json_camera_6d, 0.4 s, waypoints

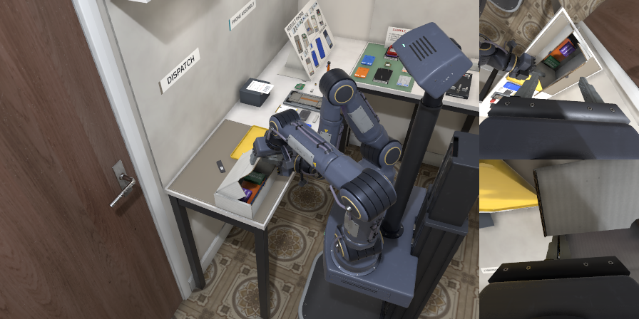R 99 -6 1487, -85 -15 50, -48 62 -63, 2. L 85 -2 1246, -17 42 89, -96 14 -25, 82. Base. Camera 1137, -7 -71 -70
{"right": {"position": [0.099, -0.006, 1.487], "rotation": [0.211, 0.773, 0.598, -0.480, 0.615, -0.626], "gripper": 0.002}, "left": {"position": [0.085, -0.002, 1.246], "rotation": [0.231, 0.896, -0.380, -0.958, 0.141, -0.251], "gripper": 0.082}, "base": [0.000, 0.000, 0.000]}

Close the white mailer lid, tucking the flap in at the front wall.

{"right": {"position": [0.099, -0.006, 1.487], "rotation": [0.208, 0.773, 0.599, -0.481, 0.614, -0.626], "gripper": 0.000}, "left": {"position": [0.068, -0.025, 1.258], "rotation": [-0.038, 0.828, -0.560, -0.998, -0.003, 0.064], "gripper": 0.082}, "base": [0.000, 0.000, 0.001]}
